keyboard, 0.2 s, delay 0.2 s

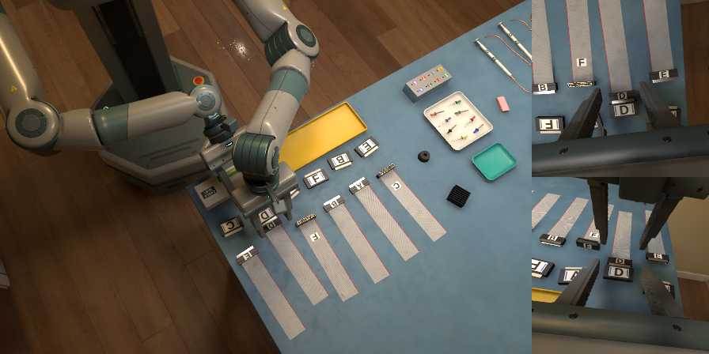R -23 959 334, 46 56 -69, -84 0 -55, 69. L 14 953 276, 14 97 -21, -84 0 -55, 63. Camera 1016, 0 93 38, 100 0 0

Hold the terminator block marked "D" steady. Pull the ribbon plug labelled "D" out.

R> d5 f17 s7 L> a2 f15 w3
